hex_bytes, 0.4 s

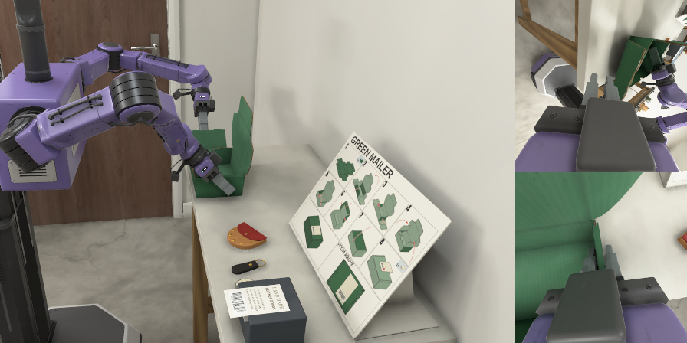R -46 697 1246, 69 72 5, 20 -13 -97, 18. L -151 665 1589, 15 71 -69, 15 -71 -69, 15. Base. Camera 1606, 3 46 89, 100 -6 0

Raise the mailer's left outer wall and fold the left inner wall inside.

800800800800800800D6380385A93765A80D814D93800800800
